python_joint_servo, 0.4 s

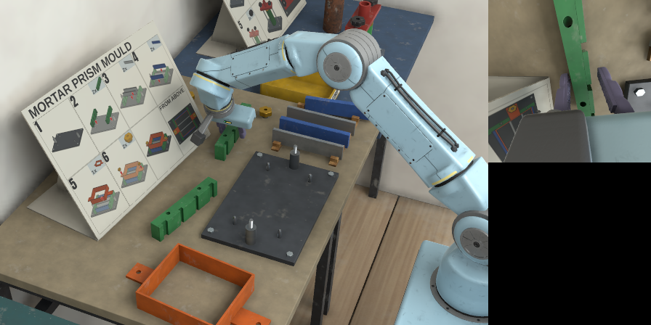R joints 17 51 11 71 -54 68 77, 684 -192 833, 2 -36 -93, -100 -5 0, 39. Torso joints 412. Camera 102 1130 1893, 29 -72 -63, -92 -39 2
arm.servo_j([0.298, 0.892, 0.194, 1.247, -0.937, 1.190, 1.345])
arm.gripper.move(0.039)
torso.move(0.412)

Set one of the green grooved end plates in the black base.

arm.servo_j([0.325, 0.895, 0.220, 1.253, -0.959, 1.187, 1.351])
arm.gripper.move(0.013)
